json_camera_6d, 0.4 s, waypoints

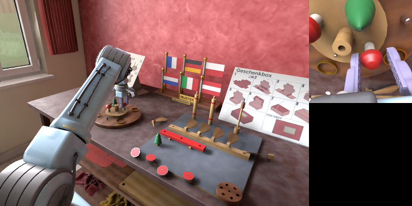R -172 12 1021, -3 92 40, 42 -35 84, 36. Base. Camera 500, 3 -91 -41
{"arm": {"position": [-0.172, 0.012, 1.021], "rotation": [-0.909, -0.186, 0.373, 0.415, -0.351, 0.839], "gripper": 0.036}, "base": [0.000, 0.000, 0.000]}

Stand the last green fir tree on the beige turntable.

{"arm": {"position": [-0.164, -0.026, 0.988], "rotation": [-0.910, -0.185, 0.372, 0.415, -0.351, 0.840], "gripper": 0.044}, "base": [0.000, 0.000, 0.000]}
